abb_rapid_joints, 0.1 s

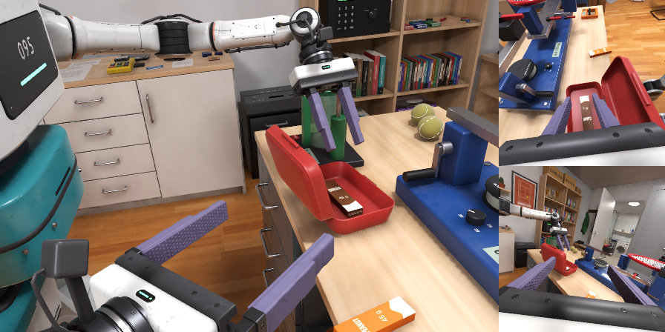R joints -28 24 28 137 -83 50 -57, 403 -214 238, 74 67 -7, 68 -73 7, 128. L joints 75 32 -69 58 -74 73 -62, 628 135 150, 11 -62 -78, -99 -17 -1, 52. Torso joints 334. Camera 354 -544 500, 10 87 -48, 98 -16 -8
T_ROB_R: MoveAbsJ [-28.1,23.9,28.4,137.0,-82.7,50.3,-56.7], vmax, fine, tool0;
T_ROB_R: g_MoveTo 128.0;
T_ROB_L: MoveAbsJ [75.1,32.4,-69.0,57.7,-73.9,73.4,-62.0], vmax, fine, tool0;
T_ROB_L: g_MoveTo 51.7;
Set_torso [334.4];

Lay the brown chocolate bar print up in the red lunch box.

T_ROB_R: MoveAbsJ [-28.1,24.0,28.4,137.0,-82.8,50.3,-56.6], vmax, fine, tool0;
T_ROB_L: MoveAbsJ [77.8,34.3,-68.0,58.0,-72.9,77.0,-61.6], vmax, fine, tool0;
T_ROB_L: g_MoveTo 91.7;
